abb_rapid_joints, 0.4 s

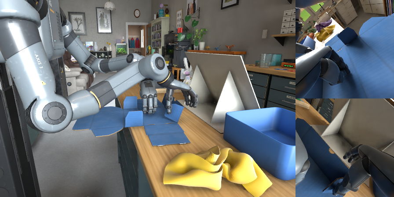R joints 6 13 -29 109 -2 -64 24, 564 -97 858, 16 4 -99, 96 21 16, 83, tips 17 -3 124, 28 96 125, 6 97 125, -17 96 121. L joints 25 33 -46 108 64 -69 -39, 448 0 816, 0 -1 -100, 5 100 -1, 0, tips 13 -47 119, 23 -44 121, 6 -54 122, -13 -51 121. Torso joints 676. Base. Camera 250 -754 1096, 25 93 -27, 96 -27 -1
T_ROB_R: MoveAbsJ [6.4,13.2,-28.6,109.0,-2.3,-64.5,23.8], vmax, fine, tool0;
T_ROB_R: g_MoveTo 83.3;
T_ROB_R: Set_thumb [17.1,-3.2,123.8];
T_ROB_R: Set_index [28.1,96.4,124.6];
T_ROB_R: Set_middle [5.6,96.7,124.5];
T_ROB_R: Set_ring [-17.0,96.4,121.2];
T_ROB_L: MoveAbsJ [25.1,32.6,-45.7,108.4,64.0,-69.0,-38.8], vmax, fine, tool0;
T_ROB_L: g_MoveTo 0.0;
T_ROB_L: Set_thumb [13.0,-46.6,118.8];
T_ROB_L: Set_index [23.3,-44.0,121.4];
T_ROB_L: Set_middle [5.6,-53.6,122.2];
T_ROB_L: Set_ring [-13.0,-51.4,120.9];
Set_torso [675.5];
Set_base [0.0,0.0,0.0];

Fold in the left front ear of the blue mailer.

T_ROB_R: MoveAbsJ [7.9,11.4,-29.7,107.6,-5.5,-70.5,29.0], vmax, fine, tool0;
T_ROB_R: g_MoveTo 69.7;
T_ROB_R: Set_thumb [17.2,-4.2,123.8];
T_ROB_R: Set_index [26.7,80.0,124.7];
T_ROB_R: Set_middle [5.6,80.7,124.5];
T_ROB_R: Set_ring [-15.7,82.0,121.2];
T_ROB_L: MoveAbsJ [25.1,32.4,-46.0,106.8,64.0,-68.7,-39.8], vmax, fine, tool0;
T_ROB_L: Set_thumb [21.2,-71.6,104.4];
T_ROB_L: Set_index [21.8,-29.2,113.1];
T_ROB_L: Set_middle [5.6,-45.8,119.2];
T_ROB_L: Set_ring [-12.5,-51.3,120.9];
Set_torso [674.5];
Set_base [0.1,0.0,0.0];
